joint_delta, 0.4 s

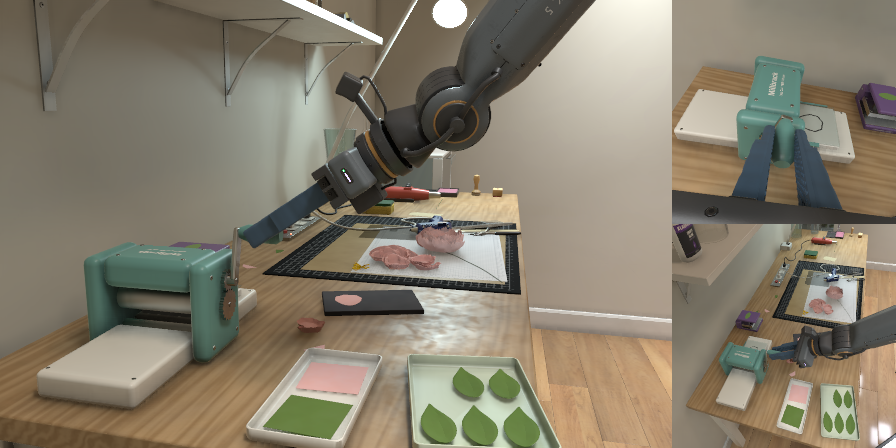R joints -32 33 108 149 19 21, 705 454 155, 60 57 -55, 71 -71 3, 22. Torso joints 554. Camera 11 745 316, 85 -49 -20, -50 -87 0

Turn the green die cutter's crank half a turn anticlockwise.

R483491508543502470495
